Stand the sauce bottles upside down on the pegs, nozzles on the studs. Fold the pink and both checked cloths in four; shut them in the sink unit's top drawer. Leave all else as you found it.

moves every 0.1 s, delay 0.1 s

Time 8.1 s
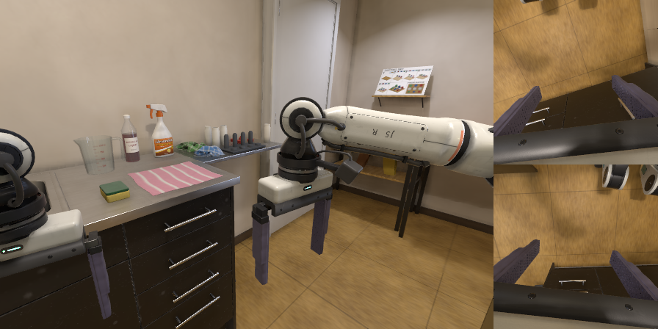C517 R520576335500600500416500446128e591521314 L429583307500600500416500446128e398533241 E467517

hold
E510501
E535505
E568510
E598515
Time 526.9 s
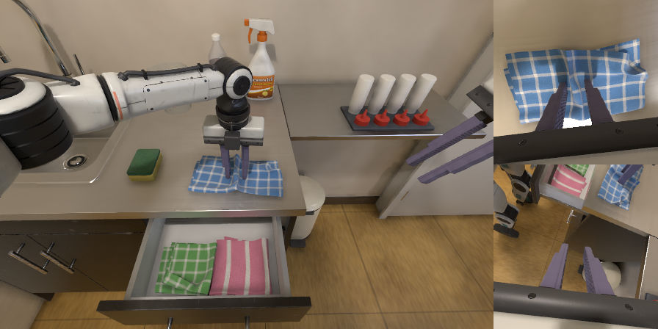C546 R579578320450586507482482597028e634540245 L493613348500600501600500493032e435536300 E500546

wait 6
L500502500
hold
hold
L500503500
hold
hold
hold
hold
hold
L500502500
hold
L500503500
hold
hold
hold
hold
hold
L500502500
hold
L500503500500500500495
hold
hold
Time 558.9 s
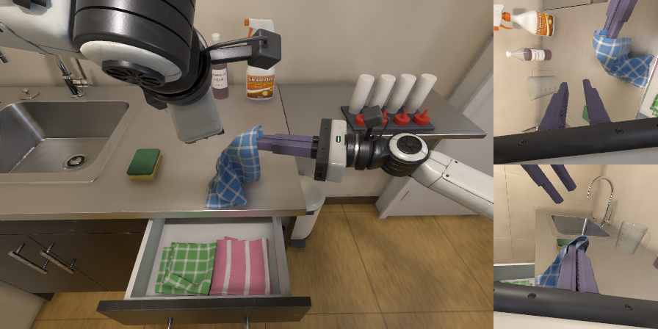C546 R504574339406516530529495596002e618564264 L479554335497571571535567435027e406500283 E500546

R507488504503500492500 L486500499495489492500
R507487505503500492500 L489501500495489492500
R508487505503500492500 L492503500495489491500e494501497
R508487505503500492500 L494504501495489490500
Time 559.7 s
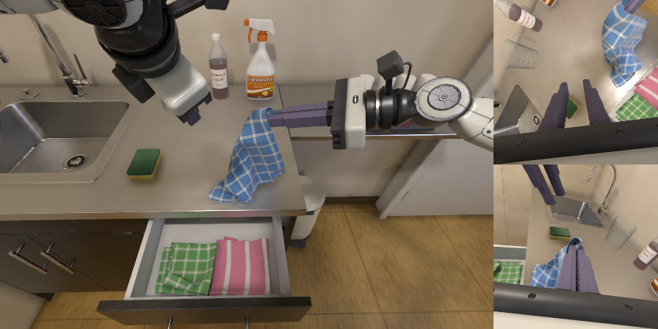C546 R510563343412535533527481594002e621546268 L472557336497582557571542444027e401504282 E500546

R507485506504500491500 L497506502494487490500
R507485507504500491500 L497505502495488490500
R507485507504500490500 L498504503495488490500
R507484507504501490500e497478506 L498505502494488490500
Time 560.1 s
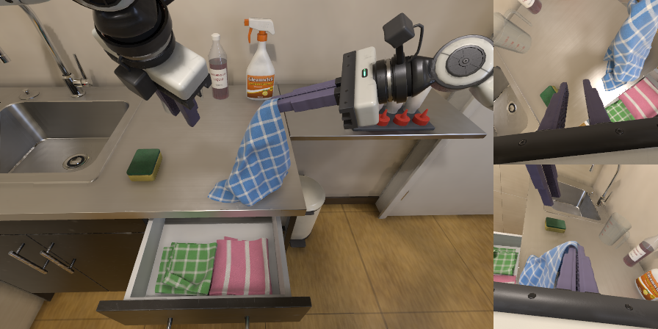C546 R513556346418545535524472593002e620539270 L471559337500587549586525456027e399507283 E500546

R507484508504501489500 L498505502494488490500
R507484508504500489500 L498505502495488490500
R507484508504500489500 L498505503495488490500
R508483509504501489500 L498504503494488490500
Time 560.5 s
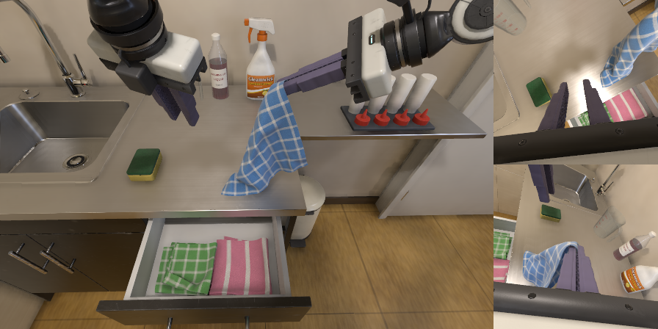C546 R516549349426556538519463591002e618530273 L470561338505591542596508472027e397510283 E500546

R507483508504501489500 L498504503494488490500
R507484508504500489500 L499505502494488490500e495503498
R507484508504500489500 L499505502494488490500
R507485508504501490500 L500505502493488491500
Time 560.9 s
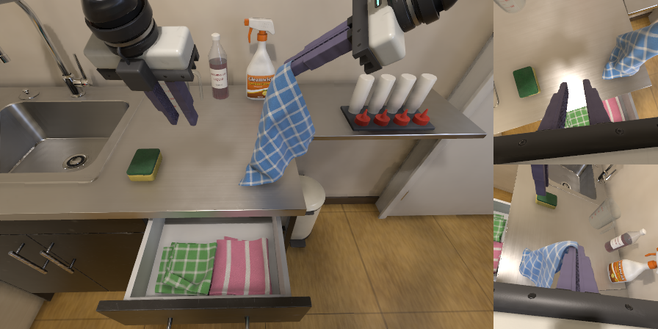C546 R520541353438566543512454588002e613523277 L469563339513593534599489493027e395513282 E500546

R506486508504501490500 L501506502493488491500
R505488507504500490500 L501506502493488491500
R505489506503500491500 L501506501492488491500
R504490505503501492500 L501506501492488491500
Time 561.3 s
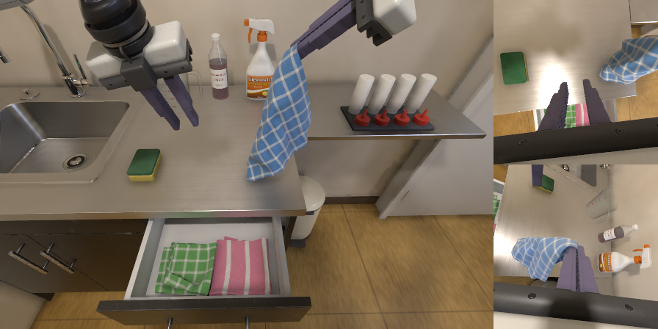C546 R522536356447571546506449586002e609516279 L470566340519594527597477511027e394516282 E500546

R503492504503500492500 L502505502492488491500
R503493505503500492500 L502505502492488491500
R502494504503500492500 L502506502492488491500
R503494504503501492500 L502506501492488491500
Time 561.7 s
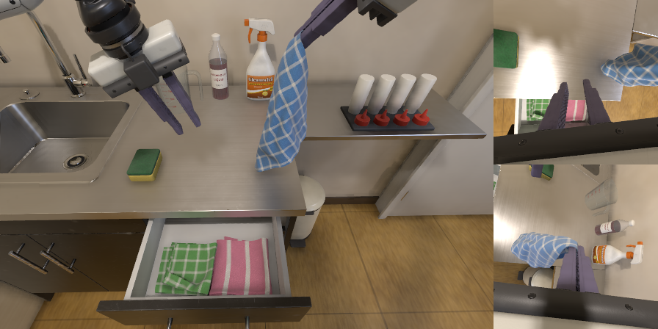C546 R523532358458575550499444583002e605512281 L471569341529594519588466534027e393520283 E500546

R502493504503500493500 L502505501492488491500
R502493504503500493500 L503505502492488491500
R503493505503500492500 L503505502492488490500
R503493504503501492500 L502505502492488490500e495505497
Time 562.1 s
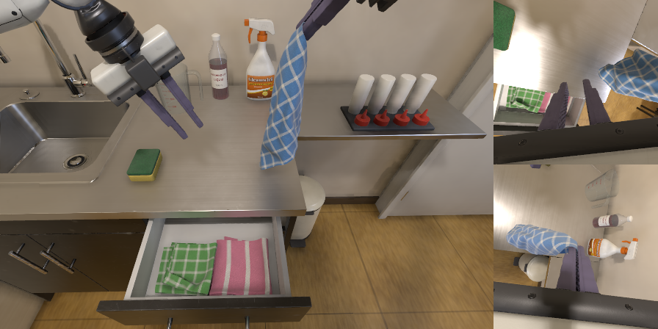C546 R524530360465577553494441581002e601508282 L472571341538591514576460552027e391524282 E500546

R502494503503501493500 L502505502492488491500
R502494503502500495500 L502504503492488491500
R502496503501500496500 L502505502492489491500
R501497503501500496500 L502505503492489491500
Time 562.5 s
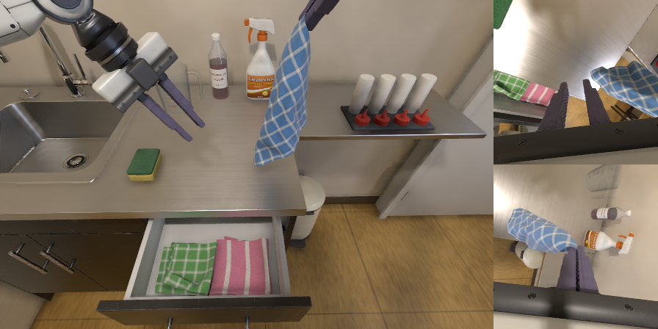C546 R525527361473578556488440579002e598505282 L473572343549587511559458570027e389526281 E500546

L502505503492488491500
R500499500501500499500 L502505503492488491500
L502504502493490492500
L502503502494491493500
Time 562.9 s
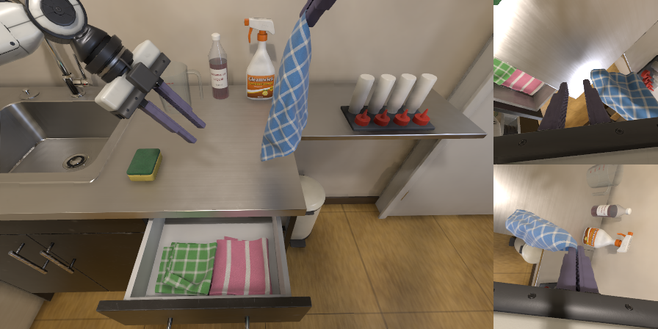C546 R526526362476578557487439578002e597504282 L474575344558581510540461583027e387530279 E500546

L501502502495492494500
L501502501496495496500
L501501501497497497500
L501501501
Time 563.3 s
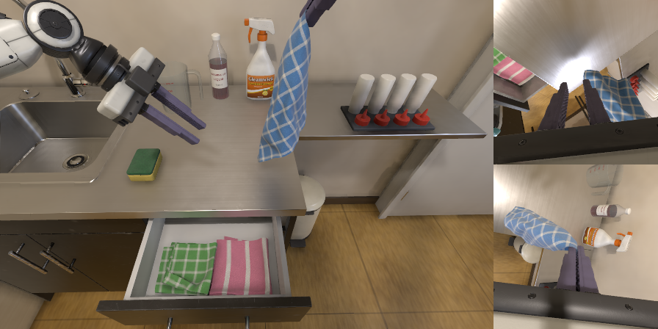C546 R526526362476578557487439578002e597504282 L474576345564576510527465590027e386532278 E500546

hold
hold
hold
hold
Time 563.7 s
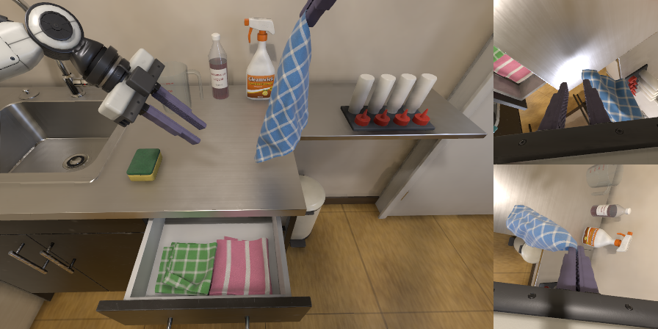C546 R526526362476578557487439578002e597504282 L474576345564576510527465590027e386533278 E500546

hold
hold
hold
hold
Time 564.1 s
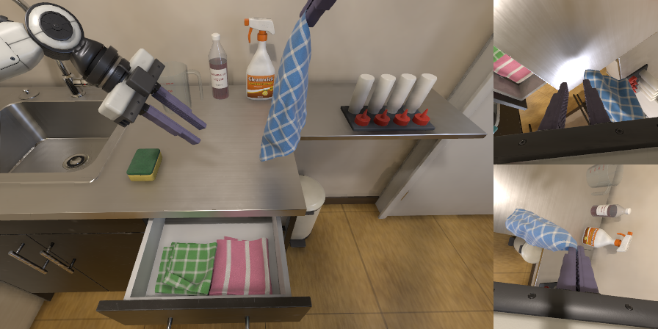C546 R526526362476578557487439578002e597504282 L474576345564576510527465590027e386533278 E500546

hold
hold
hold
hold
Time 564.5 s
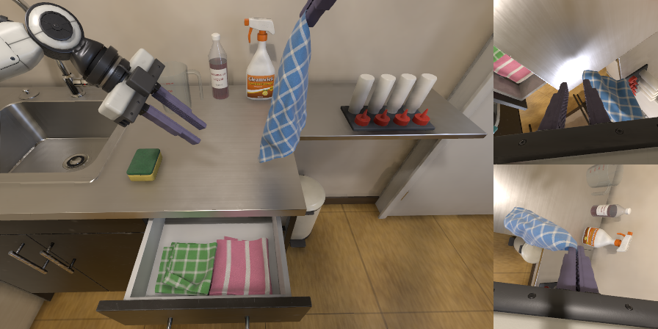C546 R526526362476578557487439578002e597504282 L474576345564576510527465590027e386533278 E500546

hold
hold
hold
hold
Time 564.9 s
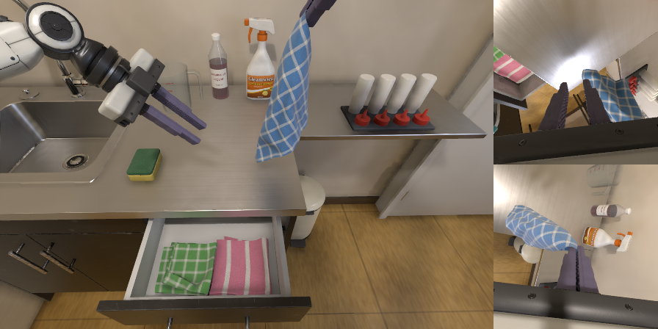C546 R526526362476578557487439578002e597504282 L474576345564576510527465590027e386533278 E500546

hold
hold
hold
hold
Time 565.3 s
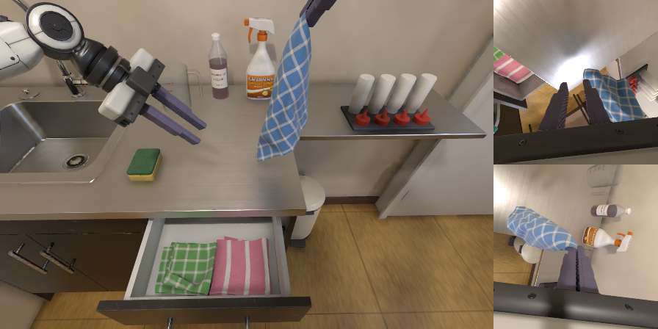C546 R526526362476578557487439578002e597504282 L474576345564576510527465590027e386533278 E500546

hold
hold
hold
hold
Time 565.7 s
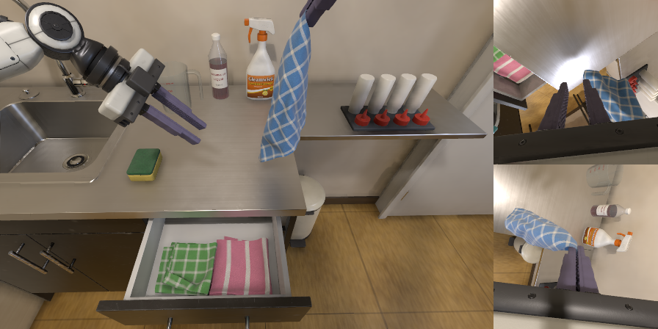C546 R526526362476578557487439578002e597504282 L474576345564576510527465590027e386533278 E500546

hold
hold
hold
hold
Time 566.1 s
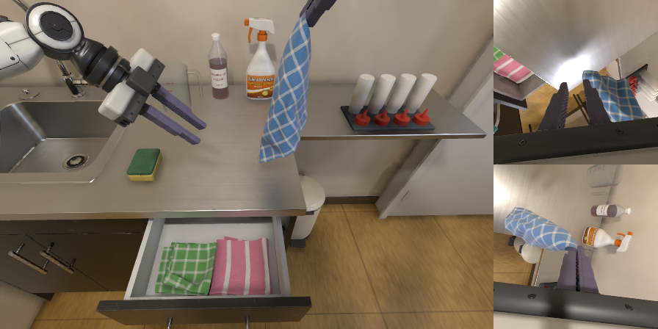C546 R526526362476578557487439578002e597504282 L474576345564576510527465590027e386533278 E500546

hold
hold
hold
hold
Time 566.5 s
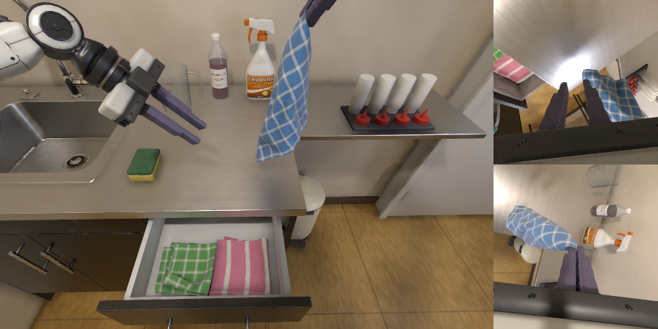C546 R526526362476578557487439578002e597504282 L474576345564576510527465590027e386533278 E500546

R500500500500499499500
R500500500501498499500
R500499500501496499500
R500500500502495498500e502498498
R500500501502493497500
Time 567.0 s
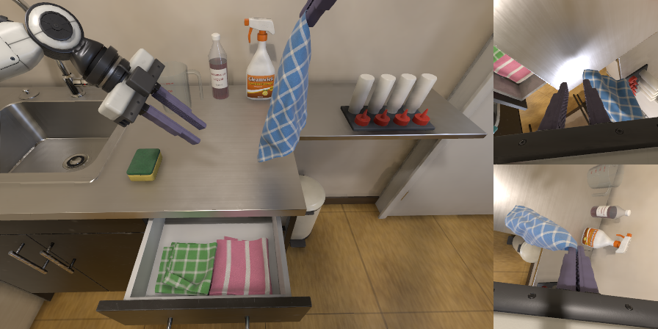C546 R526526362474578557481438576002e598504282 L474576345564576510527465590027e386533278 E500546

R500499500503491496500
R500500500504489495500
R500500500504488494500
R500499500504487494500
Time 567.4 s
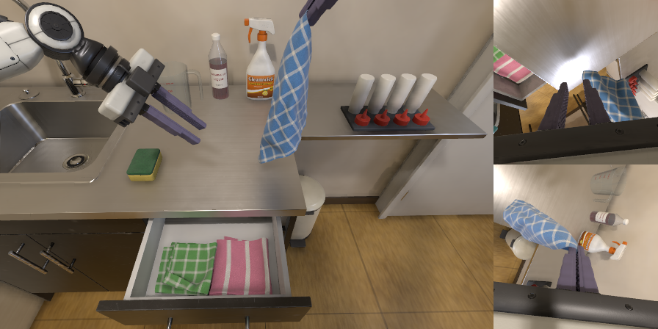C546 R526526362472577557467436570002e599505282 L474576345564576510527465590027e386533278 E500546

R500499501505486493500
R500500501505485493500
R500500500505486493500
R500500499505486493500
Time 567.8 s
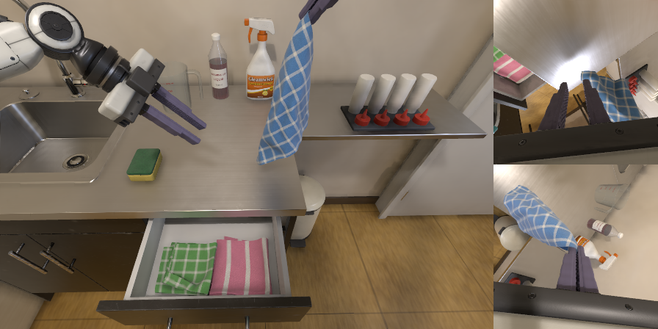C546 R526526362467576556447436556002e600507282 L474576345564576510527465590027e386533278 E500546

R500500499505485493500
R500500500505485493500
R500500501505486493500e502501499
R499500500505486494500
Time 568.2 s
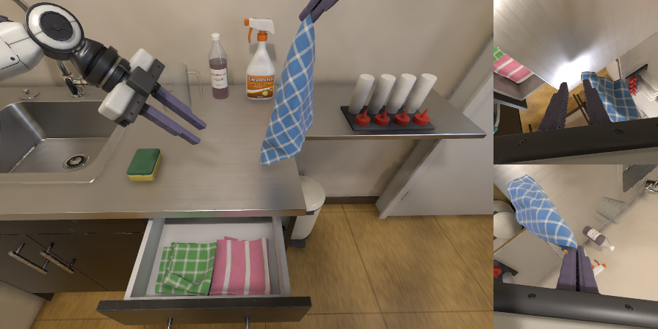C546 R525526362463576554430439537002e601508282 L474576345564576510527465590027e386533278 E500546

R499500499505486494500
R500500500506486493500
R500500500506485493500
R499499500507485494500
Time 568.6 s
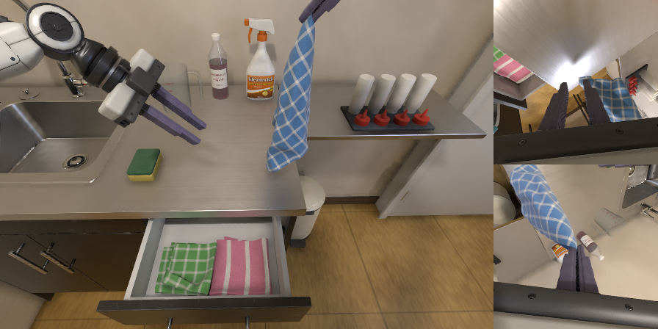C546 R525526362459575552418445515002e602510282 L474576345564576510527465590027e386533278 E500546

R499500500507486494500
R500500500507487494500
R500500501507486494500
R499500500508486494500
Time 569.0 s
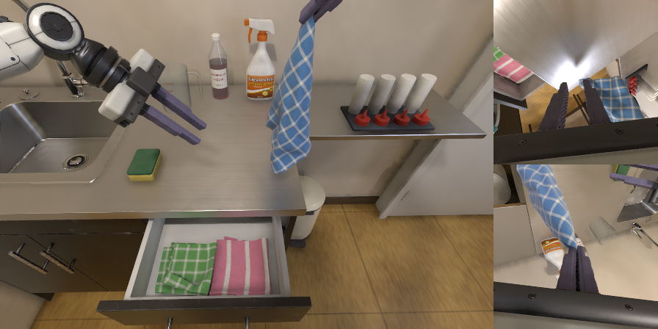C546 R525526362455574551412453491002e603512282 L474576345564576510527465590027e386533278 E500546

R499500500508486495500e504502498
R499500500507486495500
R499499500507486495500
R499500500508486494500
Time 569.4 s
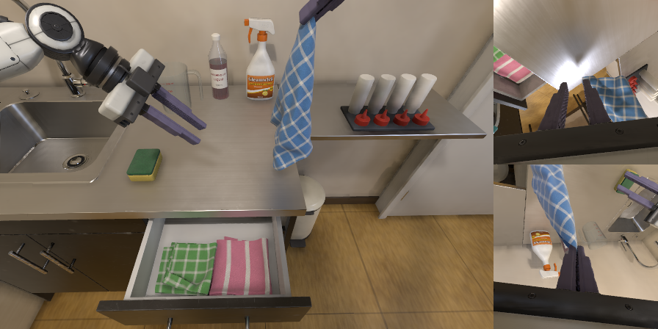C546 R525526362450572549413462467002e604513282 L474576345564576510527465590027e386533278 E500546

R499500500508486494500
R499500500508487495500
R499500500508487495500
R500500500508486494500
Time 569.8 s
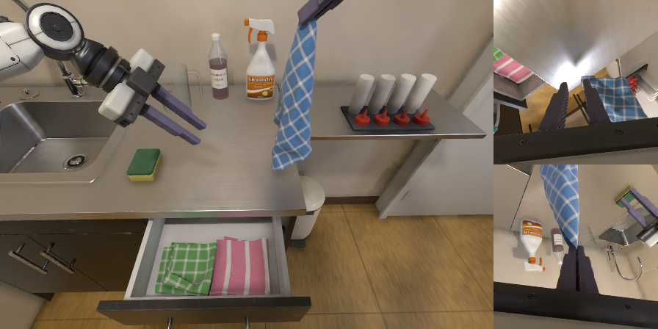C546 R524526362446570547420475446002e604515282 L474576345564576510527465590027e386533278 E500546

R500500500508486494500
R499500500509487495500
R499500500509487496500
R499500500510487496500
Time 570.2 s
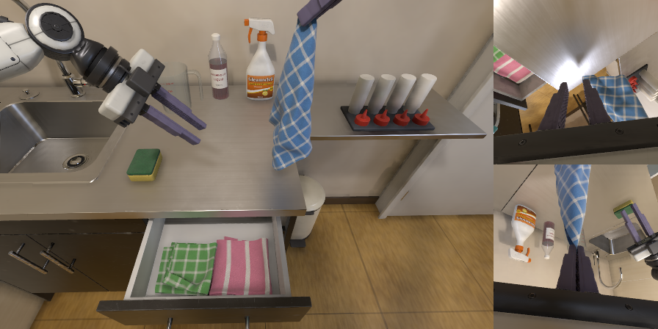C546 R524526362443569544432490428002e604518283 L474576345564576510527465590027e386533278 E500546

R499501500510487496500
R499500500510487496500
R499499500510487495500e501500499
R499500500510488495500
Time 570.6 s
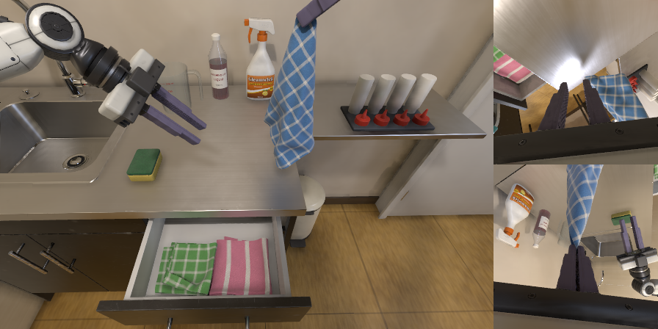C546 R524526362438566542448506415002e605519283 L474576345564576510527465590027e386533278 E500546

R500500500510488496500
R499500500510487497500
R499500500510487496500
R499500500509488496500
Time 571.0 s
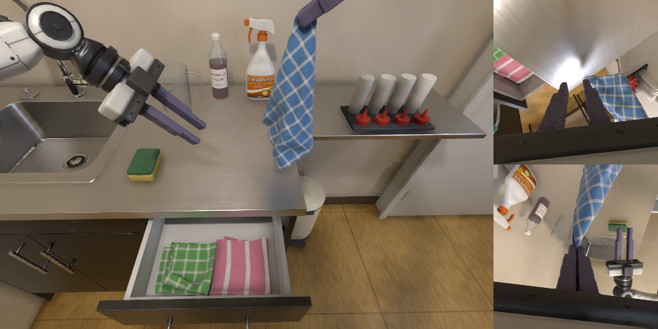C546 R523526362434564540466522409002e605521283 L474576345564576510527465590027e386533278 E500546

R499500500508489496500
R499500500508490497500
R500500499507492498500
R500500499505494498500
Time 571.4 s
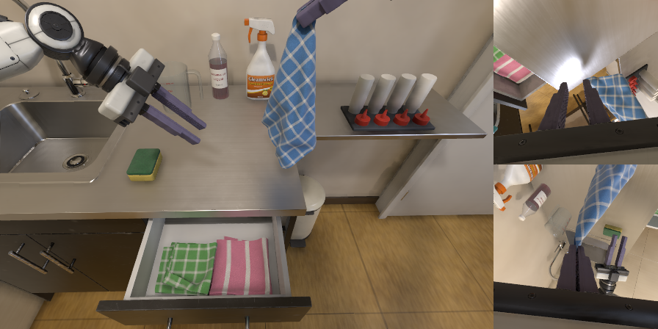C546 R523526362432563537482535408002e605523284 L474576345564576510527465590027e386533278 E500546

R500500500504495498500
R499500500503496499500
R500500500502498499500
hold
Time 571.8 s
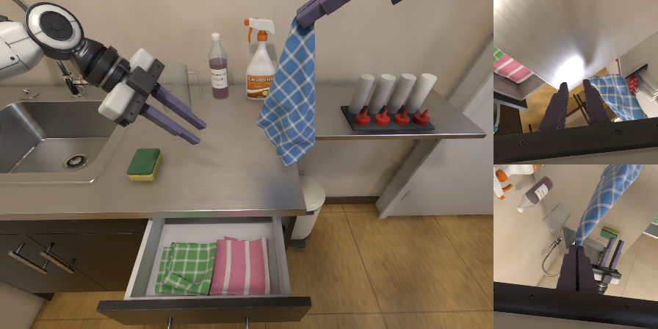C546 R523526362430562536490541409002e605523284 L474576345564576510527465590027e386533278 E500546

hold
hold
hold
R500500500500499500500
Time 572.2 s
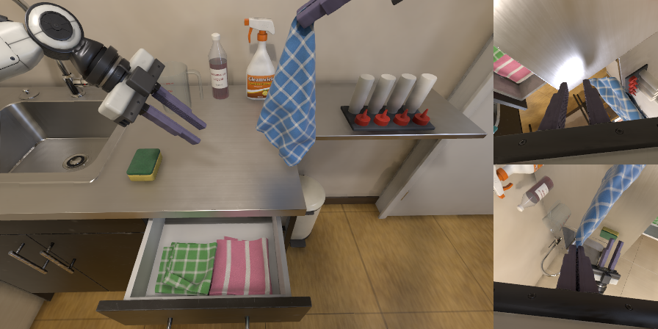C546 R523526362431562536490541409002e605523284 L474576345564576510527465590027e386533278 E500546

hold
hold
hold
hold
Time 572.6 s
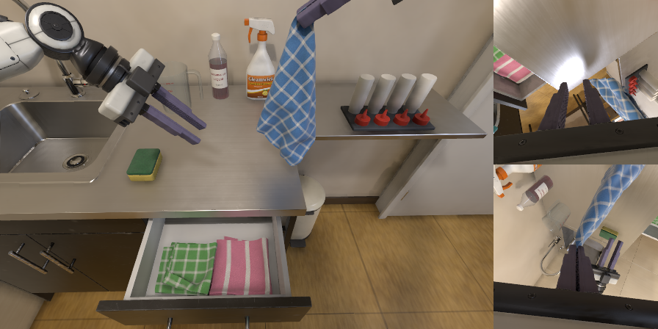C546 R523526362430562535491541409002e604523284 L474576345564576510527465590027e386533278 E500546

hold
hold
hold
hold
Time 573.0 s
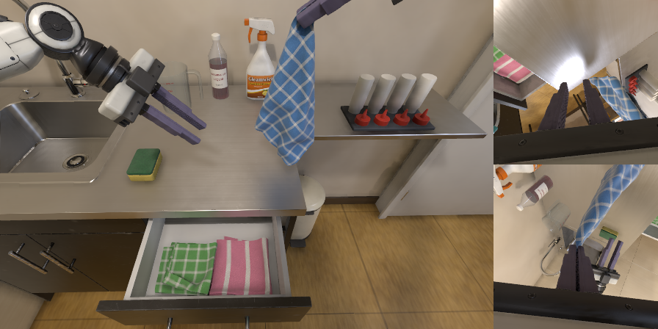C546 R523526362430562535491541409002e604523284 L474576345564576510527465590027e386533278 E500546

hold
hold
hold
hold
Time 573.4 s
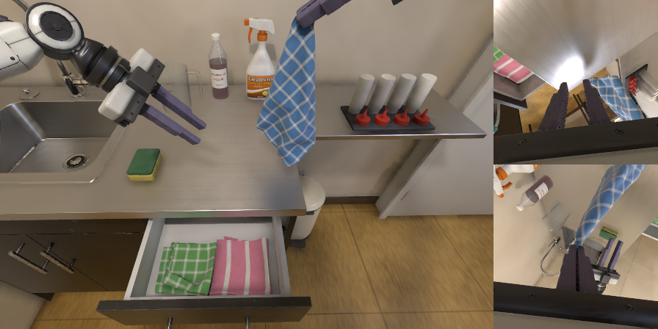C546 R523526362430562535491541409002e604523284 L474576345564576510527465590027e386533278 E500546

hold
hold
hold
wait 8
R500500500501500499500
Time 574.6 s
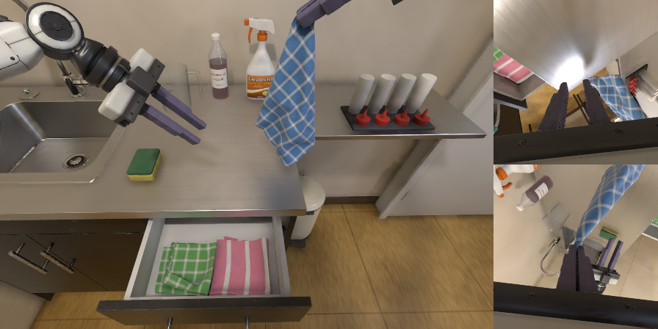C546 R523526362430562535491541409002e604523284 L474576345564576510527465590027e386533278 E500546

R500500500501500497500
R500500500502500495500
R499501500502499494500
R499501500503499493500
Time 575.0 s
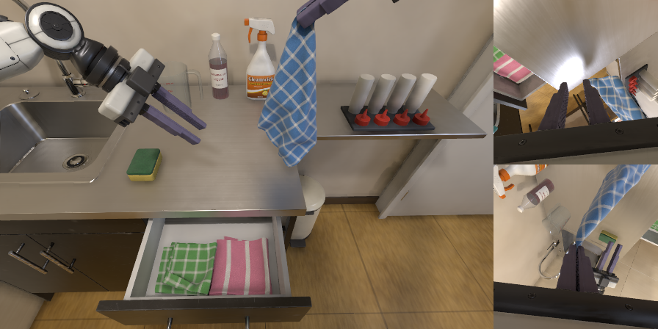C546 R523526362434566537494544410002e603522285 L474576345564576510527465590027e386533278 E500546

R499501500504499491500
R499501499504499489500
R499500500504499488500
R499500500505499488500
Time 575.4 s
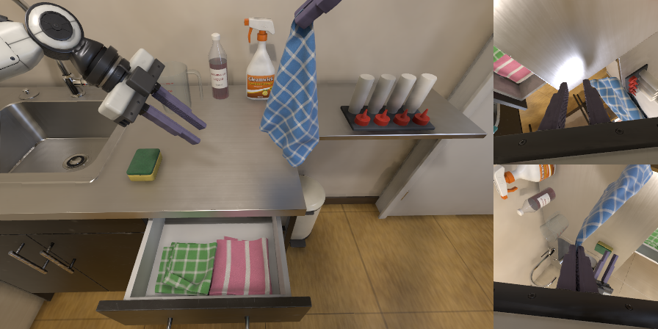C546 R522526362446574541504550414002e600517286 L474576345564576510527465590027e386533278 E500546

R500500500505499488500e493485500
R500501500505499487500
R499500500505499487500
R499500500505499487500
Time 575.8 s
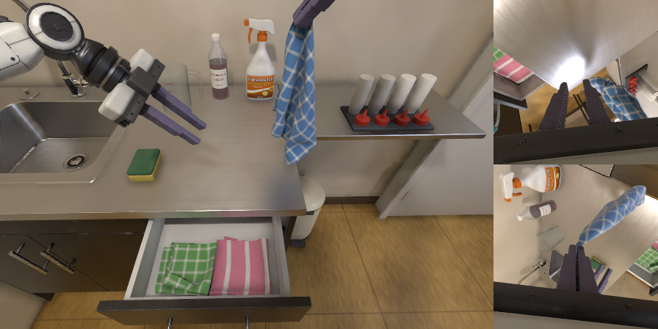C546 R522527362459579545514554417002e596511286 L474576345564576510527465590027e386533278 E500546

R499500500505499487500
R499499500505498488500
R500500500505498488500
R500500500505499488500
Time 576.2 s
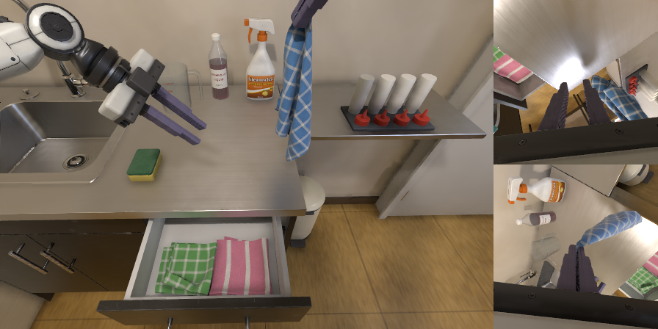C546 R522527362475582551528557423002e592507287 L474576345564576510527465590027e386533278 E500546

R500500500505499488500
R499498500505499489500
R499499500504499490500
R500499500503499492500
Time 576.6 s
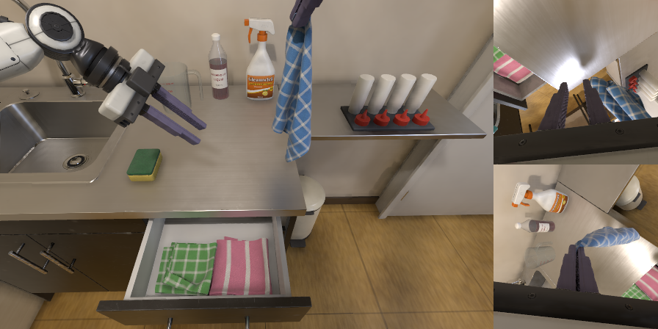C546 R522526362486582556537557426002e588504287 L474576345564576510527465590027e386533278 E500546

R500499500502499494500
R500500500502500495500
hold
R499500500501499498500
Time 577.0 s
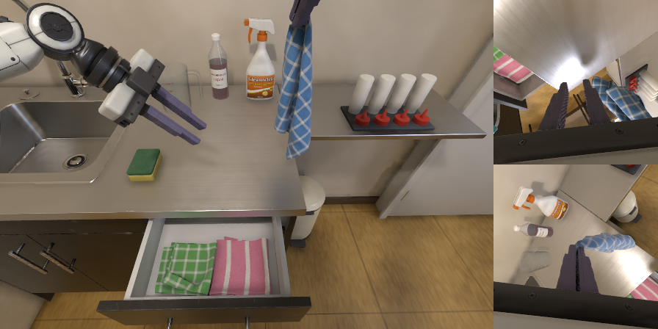C546 R522526362492581558541556428002e586502287 L474576345564576510527465590027e386533278 E500546

hold
hold
hold
hold
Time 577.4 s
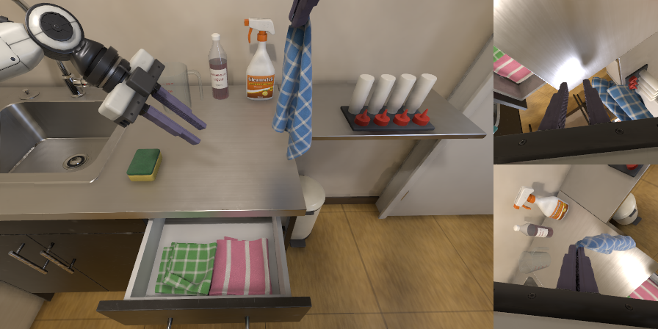C546 R522526362492581559543556429002e586502287 L474576345564576510527465590027e386533278 E500546

hold
hold
hold
hold
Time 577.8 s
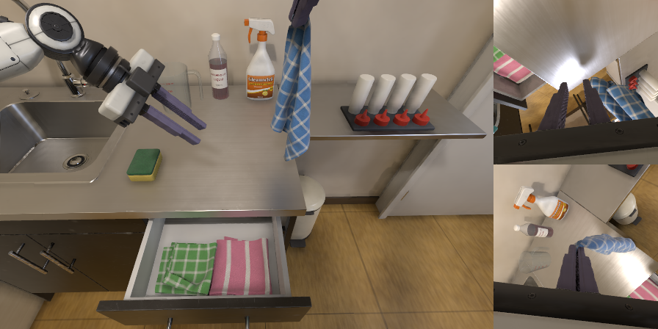C546 R522526362492581559543556429002e586502287 L474576345564576510527465590027e386533278 E500546

hold
hold
hold
hold
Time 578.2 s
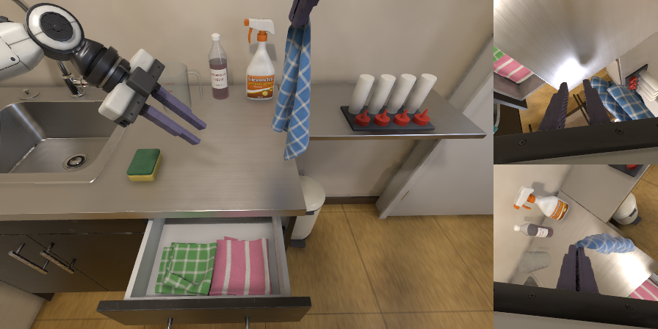C546 R522526362492581559543556429002e586502287 L474576345564576510527465590027e386533278 E500546

hold
hold
hold
hold
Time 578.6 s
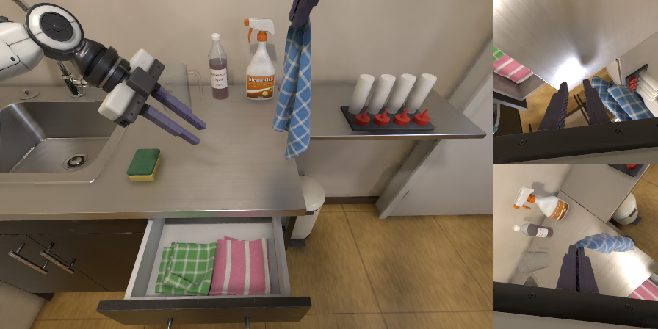C546 R522526362492581559543556429002e586502287 L474576345564576510527465590027e386533278 E500546

hold
hold
hold
hold
